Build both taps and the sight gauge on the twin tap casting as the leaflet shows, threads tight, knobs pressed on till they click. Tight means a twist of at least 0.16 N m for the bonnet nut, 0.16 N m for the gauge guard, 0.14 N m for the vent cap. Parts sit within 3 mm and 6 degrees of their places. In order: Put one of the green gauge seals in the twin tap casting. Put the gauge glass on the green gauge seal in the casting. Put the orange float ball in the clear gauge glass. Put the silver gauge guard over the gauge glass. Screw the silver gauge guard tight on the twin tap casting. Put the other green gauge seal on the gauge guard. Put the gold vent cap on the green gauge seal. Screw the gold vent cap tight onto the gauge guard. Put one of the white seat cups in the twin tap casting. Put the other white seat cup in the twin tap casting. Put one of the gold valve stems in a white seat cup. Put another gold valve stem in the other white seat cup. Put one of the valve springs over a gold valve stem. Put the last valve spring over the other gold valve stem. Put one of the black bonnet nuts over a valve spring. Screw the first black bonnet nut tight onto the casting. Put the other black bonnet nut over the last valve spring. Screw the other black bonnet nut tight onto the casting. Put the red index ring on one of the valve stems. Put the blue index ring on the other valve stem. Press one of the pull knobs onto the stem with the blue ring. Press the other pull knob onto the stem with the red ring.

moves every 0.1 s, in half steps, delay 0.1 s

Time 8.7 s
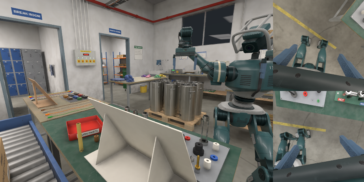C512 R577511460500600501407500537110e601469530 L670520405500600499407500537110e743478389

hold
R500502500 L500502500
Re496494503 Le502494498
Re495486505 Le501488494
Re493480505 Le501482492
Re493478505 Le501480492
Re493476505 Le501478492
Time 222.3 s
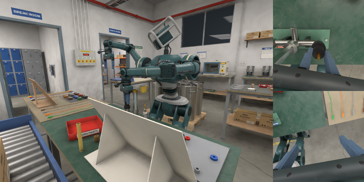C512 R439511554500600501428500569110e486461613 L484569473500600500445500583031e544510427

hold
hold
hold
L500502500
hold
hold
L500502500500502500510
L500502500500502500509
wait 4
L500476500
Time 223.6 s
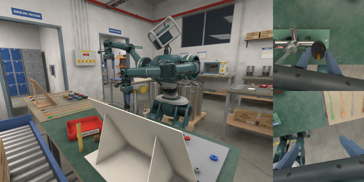C512 R439511554500600501428500569110e486461613 L484569473500600500446500584040e544510427

L502454502
L505442505500492500500
L514448512500484500506
L529460530500478500500
L548478547500474498500
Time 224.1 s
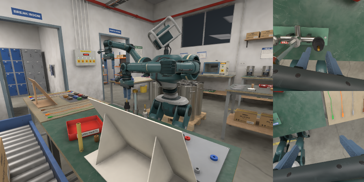C512 R439511554500600501428500569110e486461613 L486558475500600500440500580046e544504427

L563494549500472498500
L573506537502472500500
L581518513502474500500
L589528489500474500500
L589532463500472498500
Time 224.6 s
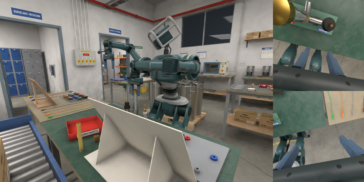C512 R439511554500600501428500569110e486461613 L502558484500600500424500565046e548504424

L586534441500472498500
L573532427502474498500
L565532416500474500500
L558528407500472500500
L553528404500472498500
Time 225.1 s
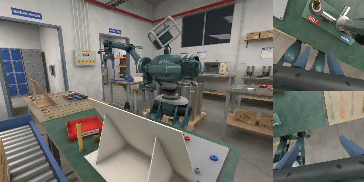C512 R439511554501600500428500569110e486461613 L523566469500600500410499544046e569508409

L549526401500472498500
L547526401500474498500e611500482
L547524403500474500500
L545524403498472500500
L547524401498472500500
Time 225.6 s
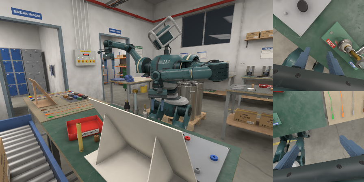C512 R439511554500600500428500569110e486461613 L536573443500600501402500521046e599510403

L545526401500474498500
L547526401500474498500
L547524403500472500500
L545522405498472500500
L540522412498474500500
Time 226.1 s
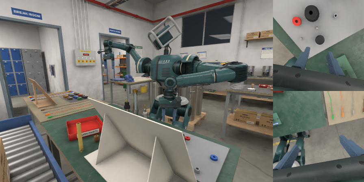C512 R439511554500600501428500569110e486461613 L549580415500600501400500494046e624512407

L534520425500474500500
L529516441500474500500
L519512456500480500500
L512512472498488500500
L506508487
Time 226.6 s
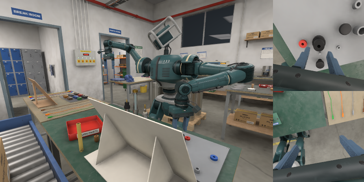C512 R439511554500600501428500569110e486461613 L557584400500600501403500474046e629513409

hold
hold
L500500500
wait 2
L500514500e491498497
L500530498
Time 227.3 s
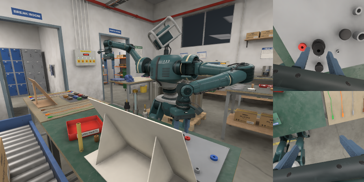C512 R439511554500600501428500569110e486461613 L557586398500600500404500472046e630513409

L500530498
L500522500
L500510500
hold
hold
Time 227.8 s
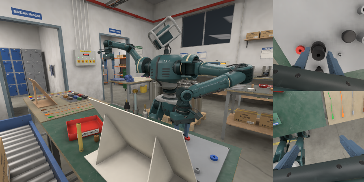C512 R439511554500600501428500569110e486461613 L557591398500600500404500472046e629514409

L500500500500500500474
hold
hold
hold
hold
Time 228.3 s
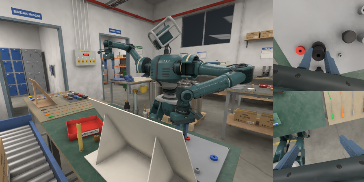C512 R439511554500600501428500569110e486461613 L558591398500600500404500472031e629514409

hold
L498476502500490500500
L495450507502478500500
L483422517500472500500
L471412531500470498500
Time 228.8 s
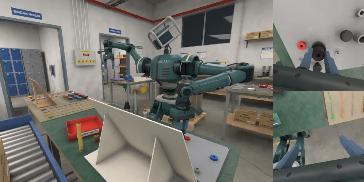C512 R439511554500600501428500569110e486461613 L557585399500600500407500463031e629513409

L455414548500468498500
L445422562502468500500e450476482
L437436571502470500500e434476482
L433444574500470500500e422478482
L427450577500468500500e415476486
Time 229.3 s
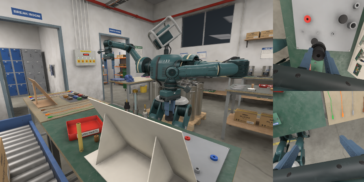C512 R439511554500600501428500569110e486460613 L543564413500600500421500439031e620507406

Re500502500 L428450579502468500500e409474491
L430452578502468500500
L428452579500468500500
L431466576500468500500
L435476572500468500500
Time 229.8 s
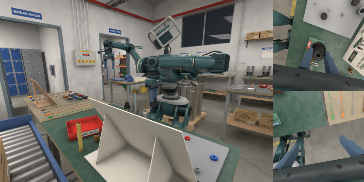C512 R439511554500600501428500569110e486461613 L525552434501600500442500419030e596501403

L452500552500468500500
L469524533500468502500
L484546515502468502500
L495558505502470500500
L500552500500476500500
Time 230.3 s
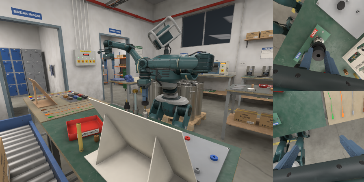C512 R439511554500600501428500569110e486461613 L515556444500600501467501406030e580501406

L502538502500486500500e498512500
L500520500e500500500
Le500498500
hold
hold
hold
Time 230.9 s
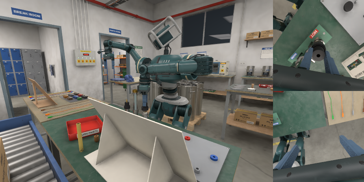C512 R439511554500600501428500569110e486461613 L515563444500600501476501403030e580504406

L502506500
L502514500
L502520500
L502520500
L500516500
L500512500
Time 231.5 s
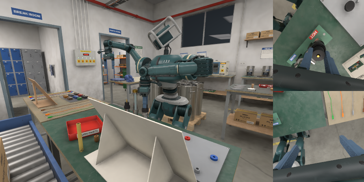C512 R439511554500600501428500569110e486461613 L516567444501600501476501403030e580506406

L500510500498514500500
L500508500498530500500
L500506500500540500500
L500506500502542500500
L500504500502540500500
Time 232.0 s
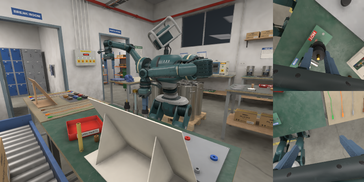C512 R439511554500600501428500569110e486461613 L515569444500600500459500409030e580507406

L500504500500544500500
L500504500500566500500
L500504500500594500500
L500504500500606500500
L500504500500608500500e500496500
